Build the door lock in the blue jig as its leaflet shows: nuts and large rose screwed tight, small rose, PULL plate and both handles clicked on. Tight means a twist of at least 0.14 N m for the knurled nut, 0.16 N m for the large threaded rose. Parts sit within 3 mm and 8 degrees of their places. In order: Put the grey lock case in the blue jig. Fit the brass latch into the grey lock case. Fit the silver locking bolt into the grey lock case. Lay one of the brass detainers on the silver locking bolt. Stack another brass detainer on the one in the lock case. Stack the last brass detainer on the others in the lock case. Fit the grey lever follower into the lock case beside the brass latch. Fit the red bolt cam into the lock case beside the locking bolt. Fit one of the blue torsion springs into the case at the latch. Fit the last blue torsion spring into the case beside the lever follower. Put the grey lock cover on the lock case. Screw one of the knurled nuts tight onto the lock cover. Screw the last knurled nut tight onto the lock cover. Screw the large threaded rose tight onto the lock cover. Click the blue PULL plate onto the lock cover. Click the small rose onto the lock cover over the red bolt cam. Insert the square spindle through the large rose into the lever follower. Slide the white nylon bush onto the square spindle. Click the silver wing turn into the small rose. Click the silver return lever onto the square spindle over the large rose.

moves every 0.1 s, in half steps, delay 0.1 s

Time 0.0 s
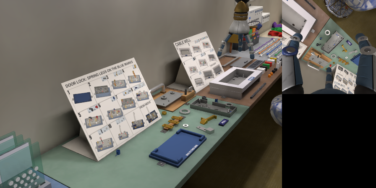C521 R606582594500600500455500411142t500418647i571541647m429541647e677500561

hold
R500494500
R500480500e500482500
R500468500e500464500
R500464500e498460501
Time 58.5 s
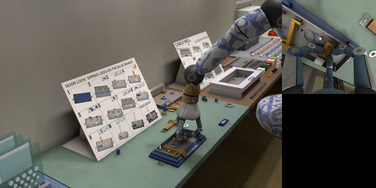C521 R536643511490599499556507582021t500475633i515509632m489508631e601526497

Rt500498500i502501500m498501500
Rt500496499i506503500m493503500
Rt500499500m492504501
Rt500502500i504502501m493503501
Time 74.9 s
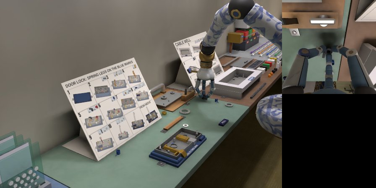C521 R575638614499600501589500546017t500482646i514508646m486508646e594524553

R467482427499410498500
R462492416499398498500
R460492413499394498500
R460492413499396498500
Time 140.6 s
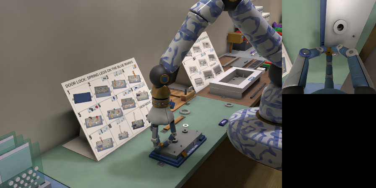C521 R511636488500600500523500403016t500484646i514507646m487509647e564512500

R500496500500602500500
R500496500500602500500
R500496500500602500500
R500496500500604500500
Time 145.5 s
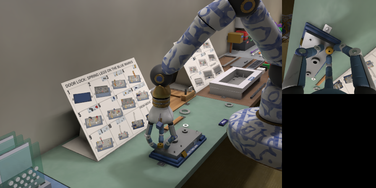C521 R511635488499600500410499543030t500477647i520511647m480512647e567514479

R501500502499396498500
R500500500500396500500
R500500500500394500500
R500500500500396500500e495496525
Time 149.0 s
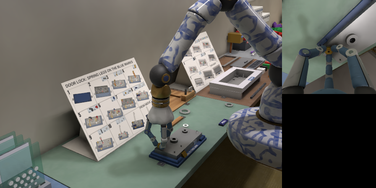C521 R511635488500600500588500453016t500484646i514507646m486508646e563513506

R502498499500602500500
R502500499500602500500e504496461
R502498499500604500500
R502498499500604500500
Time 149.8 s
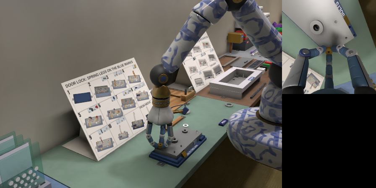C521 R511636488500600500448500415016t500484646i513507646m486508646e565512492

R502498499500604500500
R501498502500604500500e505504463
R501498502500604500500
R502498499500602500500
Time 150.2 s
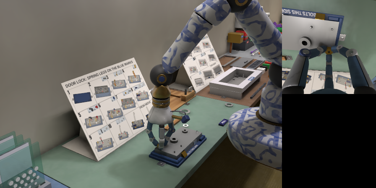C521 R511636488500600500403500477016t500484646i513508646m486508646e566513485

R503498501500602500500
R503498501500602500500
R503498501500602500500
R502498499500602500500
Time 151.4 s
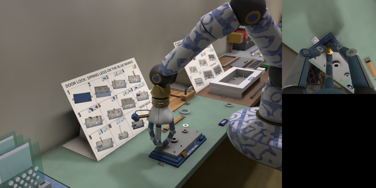C521 R511636488500600500542500591016t500485646i514508646m487509646e568521463

R504498498500604500500
R504498498500580500500i485495493m512489492
R502498499500538500500
hold
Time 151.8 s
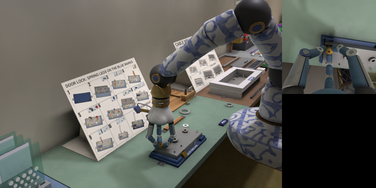C521 R511636488500600500588500547016t500484646i514508646m487509646e569524458

hold
R504498498t500507497i488496495m509491495
Rt500502499i496499498m503497498
Rt500499500i501500500m499500500
Ri501501500m499501500
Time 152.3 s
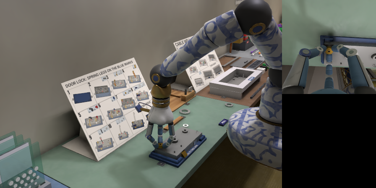C521 R511635488500600500589500546018t500483647i516508647m486509646e569524458

Rt500499500i501501500m498501500
Rt500498499i501501499m498501500
R500500500500500500500t500495499i503503499m495503500
Rt500495500i504504499
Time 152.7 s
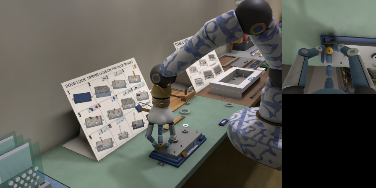C521 R511635488500600500589500546024t500480646i518509646m484510646e569524458

Ri503503500m496502500
Ri501501500
R501500502500492500500m499500500
R501500502500456500500
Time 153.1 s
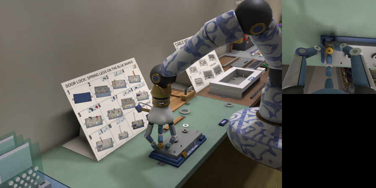C521 R511635488500600500588500548031t500477647i521512646m480512646e569524459

R501498502502416499500e498486522
R500498500502398499500
R501500497500394500500
R500500500500394500500
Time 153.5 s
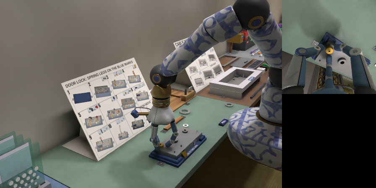C521 R511636488500600500536500593031t500477647i521512646m480512646e569520465

R501498502500394500500
R500498500499394498500e495484532
R498498501499396498500
R500500500500394500500
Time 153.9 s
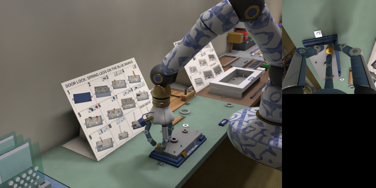C521 R511635488500600500458500591031t500477647i521512646m480512646e567516472

R501500502500394500500
R501500502500396500500
R500500500500394500500
R500500500500394500500
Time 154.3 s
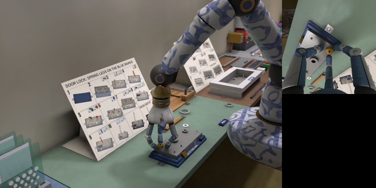C521 R512636488500600500406500533031t500477647i521512646m480512646e567514480

R500498500499394498500e497496529
R500498500499394498500
R500500500500394500500
R500500500500394500500
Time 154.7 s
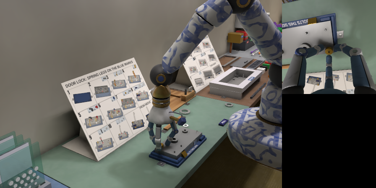C521 R511635488500600500411500455031t500477647i521512646m480512646e566513487

R500500500500396500500
R500498500500394500500
R501498502500396500500
R500500500500394500500
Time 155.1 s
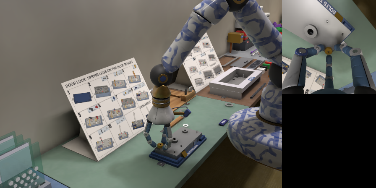C521 R511635488500600500479500402031t500477647i521512646m480512646e565512495

R500500500500394500500
R500500500500394500500e495500525
R501500502500396500500
R500500500500396500500
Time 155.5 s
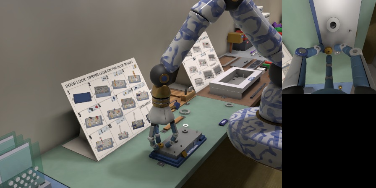C521 R511635488500600500547500412031t500477647i521512646m480512646e564512501

R500500500500404500500
R500500500500440500500
R502500499500478500500
hold
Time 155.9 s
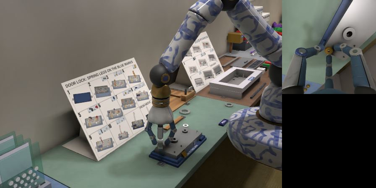C521 R511635488500600500582500443031t500477647i521512646m480512646e563513505

hold
Rt500503500i498499500m502499500
Rt500505500i497498500m504497500
Rt500505500i497498500
Rt500505500i497498500m504497500
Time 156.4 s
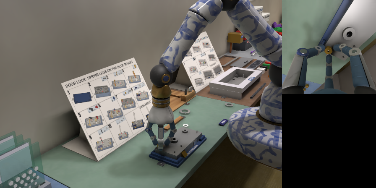C521 R511635488500600500582500443023t500481647i518510646m483509647e563513505

Rt500501500i496498500m504498500
Rm504498500
Ri496498500m505498500
Ri496498500m500500499
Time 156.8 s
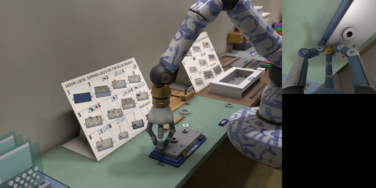C521 R512635488500600500582500443019t500481647i514508647m486508647e563513505

Ri496498500
Rt500506497i495497497m507496496
Rt500510496i491495495m513493494
Rt500511496i490494494m514492494
R500498500500502500500t500510496m512492494
R501500502500514500500
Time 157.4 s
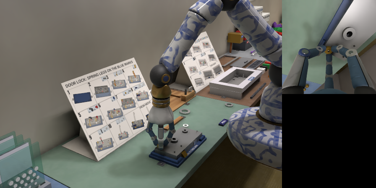C521 R511635488500600500582500443016t500483647i513508646m488508646e563513505

R499502503500530500500
R499502503500562500500
R501502502500588500500t500511495i489493493m512491493
R501502502500600500500t500512495i487492492m514489492
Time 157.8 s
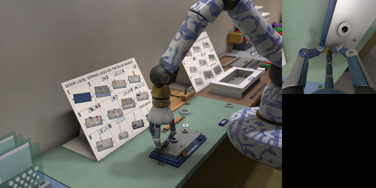C521 R511636488500600500550500414015t500483647i513508646m488508646e564512502

R501500502500604500500t500513493i486491491m516488490
R501500502500604500500e504500461
R501500502500604500500t500513494
R501500502500606500500m515488490
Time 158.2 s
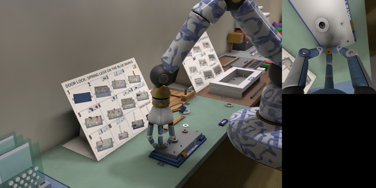C521 R511636488499600500475500403015t500483646i512508646m487508647e565512494

R503500501499604498500
R503500501499602498500
R503500501500604500500
R503500501500602500500
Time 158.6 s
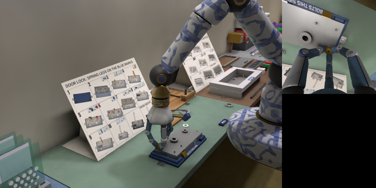C521 R511636488499600500414499449015t500483646i512508646m488508646e565512488

R504500500499604498500
R504500500499606498500e503508460
R504500500500604500500
R504500500500602500500
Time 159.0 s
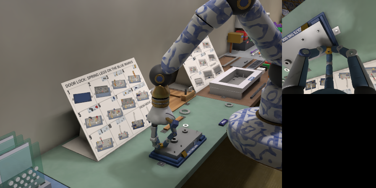C521 R511636488500600500406500534015t500484646i513508646m488509646e566514481

R504500498500604500500
R504500498500604500500
R504500498500604500500
R504500498500602500500t500512494m514486490
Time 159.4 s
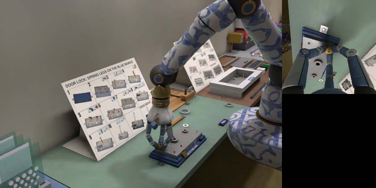C521 R511636488500600500448500586015t500484646i514507646m489509646e567516474

R503500496500604500500
R501500497500604500500i483493490m512484491e505518459
R501500497498602501500
R498500496498602501500i481495491m510483492
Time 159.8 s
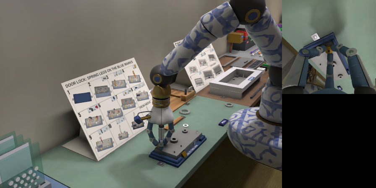C521 R512636488500600500532500595016t500483646i517505646m490508646e568519466

R499500498500604500500
R500500500500606500500i478498490
R502500499500598500500i478502490m510482490e504524461
R502500499500560500500i478505491m509480490
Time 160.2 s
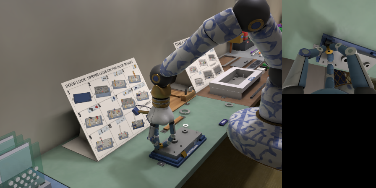C521 R511636488500600500587500550015t500484646i516500645m491511646e569524459

hold
R502500499500504500500i477507491m507478490
hold
Rt501509496i483502494m509486493
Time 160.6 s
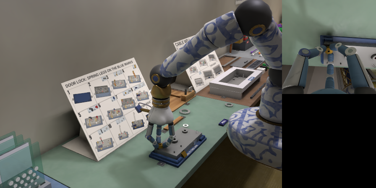C521 R511636488500600500589500546016t500484646i517501645m491511646e569525457

Rt500503498i494501498m502495498
Rt500499500i501500500m499500500
Rt500499500m498500500
Rt500498500i501502500m497500500
Rt500498500i501503500m497500500
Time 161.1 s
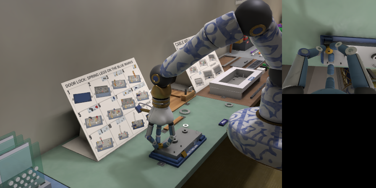C521 R511636488500600500589500546020t500481646i519500646m490513646e569525457

Rt500494500i503506500m492502500
Rt500494500i505508500m491501500
Rt500497500i502509501m492500501
Rt500499500i500506501
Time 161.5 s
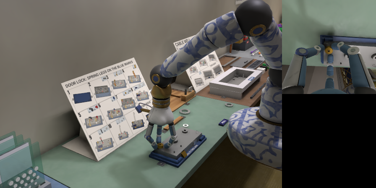C521 R511636488500600500589500546032t500476646i523508646m481513646e569525457

hold
Ri499502500
Rm499499500
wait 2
R501470502t500498500i501501500m498501500
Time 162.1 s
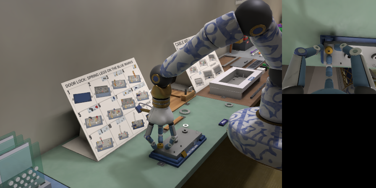C521 R511636488500600500589500546033t500476646i521512646m479512647e569525457

R500444509500492500500
R505438534500466500500t500499500
R507450560500438500500
R509470584500418500500
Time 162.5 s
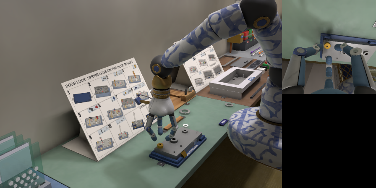C521 R512625493499600500579501561036t500474646i522513646m477513647e573516464

R510490595502406499500
R512500598502400499500
R511502596501400502500e485486574
R514502597501400502500
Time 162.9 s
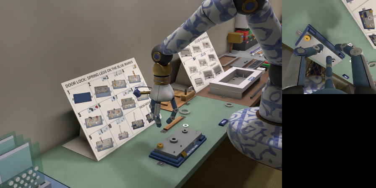C521 R514623513500600499521501598036t500474646i522513646m477513647e569511481

R512502598501400502500
R512500598501400502500
R512500598501398502500
R513502595501400502500
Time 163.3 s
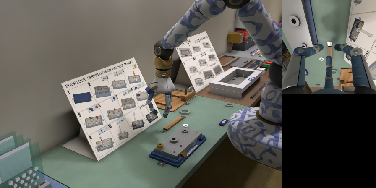C521 R516624536498600499440500580036t500474646i522513646m477513647e567510499

R512502598501400502500
R512502598503400501500e497510570
R512502598503398501500e499512569
R513502595502398504500e502514572
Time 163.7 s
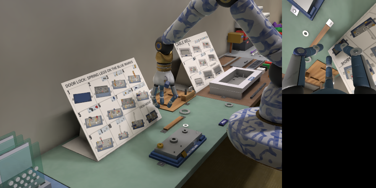C521 R518624555499600498403499526036t500474646i522513646m477513647e566512515

R513500595502400504500
R514502597502400504500
R512502598502400504500
R512502598504400503500
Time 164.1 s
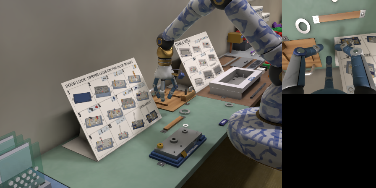C521 R521625579498600497417497444036t500474646i522513646m477513647e568516532

R508500595505400504500
R497502592503398505500
R481502583502404504500
R439502547504432503500
